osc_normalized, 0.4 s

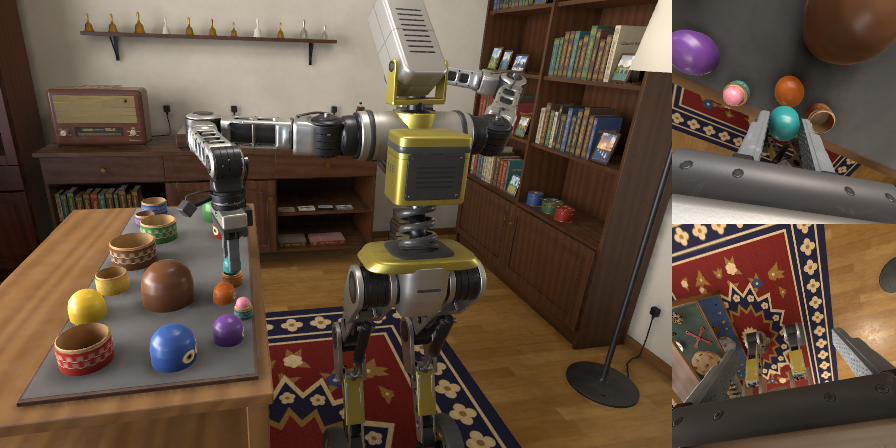R 383 -127 252, 0 0 -100, 0 -100 0, 110. L -188 458 100, 1 0 -100, 97 25 1, 35. Camera -1054 415 519, 91 -19 -36, -19 -98 3

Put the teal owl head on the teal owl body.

[0.000, 0.000, 0.000, 0.000, 0.000, 0.000, -1.00, -0.391, -0.105, -0.101, 0.000, 0.000, 0.000, 0.47]
